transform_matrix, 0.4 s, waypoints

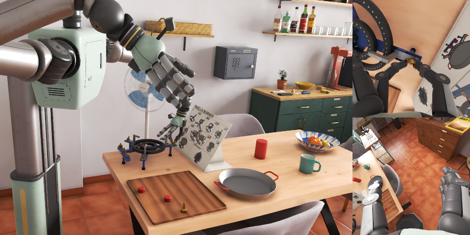R 496 -410 642, 79 9 -60, -4 -98 -19, 126, tips 0 -75 145, 23 74 147, 0 74 147, -23 74 147. L 393 619 103, -20 -13 -97, 70 67 -24, 16, tips 0 17 145, 23 -103 129, 0 -16 147, -23 -100 132. Base. Camera 538 -1171 789, -7 95 -29, 99 10 6
right matrix: 0.609 -0.037 0.792 0.496 -0.176 -0.980 0.089 -0.410 0.773 -0.193 -0.604 0.642; gripper: 0.126; thumb: 0.000 -0.075 0.145; index: 0.023 0.074 0.147; middle: 0.000 0.074 0.147; ring: -0.023 0.074 0.147
left matrix: -0.682 0.703 -0.203 0.393 0.730 0.671 -0.129 0.619 0.045 -0.236 -0.971 0.103; gripper: 0.016; thumb: 0.000 0.017 0.145; index: 0.023 -0.103 0.129; middle: 0.000 -0.016 0.147; ring: -0.023 -0.100 0.132
base: 0.000 0.000 0.000

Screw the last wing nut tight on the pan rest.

right matrix: 0.608 -0.037 0.793 0.496 -0.176 -0.980 0.089 -0.411 0.774 -0.194 -0.603 0.642
left matrix: 0.077 0.976 -0.202 0.393 0.986 -0.105 -0.128 0.619 -0.146 -0.190 -0.971 0.104; thumb: 0.000 0.017 0.144; index: 0.023 -0.102 0.129; middle: 0.000 -0.017 0.147; ring: -0.023 -0.103 0.129
